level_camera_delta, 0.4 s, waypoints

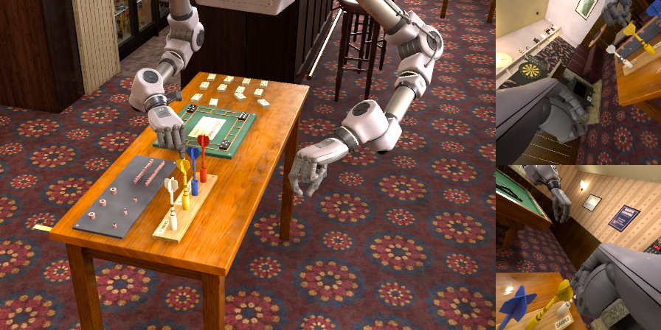R -163 758 1280, 20 92 -34, 46 -39 -80, 0, tips 21 44 81, 20 46 124, 5 43 74, -11 40 66, -27 38 60. L 149 727 1079, -22 90 -37, 93 31 21, 12, tips 15 -33 124, 22 -61 125, 5 -60 125, -11 -40 66, -27 -38 59. Base. Camera 940, 1 52 85, 100 -2 0

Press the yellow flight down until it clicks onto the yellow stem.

R504505506t500500500i500500500m500500500r500500500l500500500 L500500500500500500501t500500500i500501500r500500500l500500500 B500500500
